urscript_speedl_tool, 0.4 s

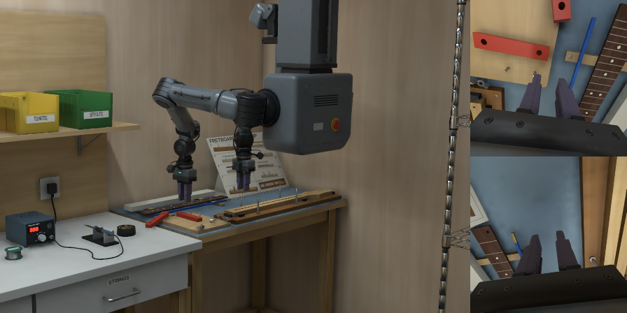R 42 603 2882, 0 100 -1, 70 -1 -71, 26. L -196 609 2679, 0 100 -1, -70 0 71, 26. Base. Camera 1588, 0 16 99, 100 -1 0

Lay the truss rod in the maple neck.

speedl(in_tool([-0.074, -0.169, 0.022, 0.00, 0.00, 0.00]), a=5) # right
rq_move(184) # right
speedl(in_tool([0.126, 0.121, 0.002, 0.00, 0.00, 0.00]), a=5) # left
rq_move(184) # left
set_base([0.000, 0.000, 0.000])
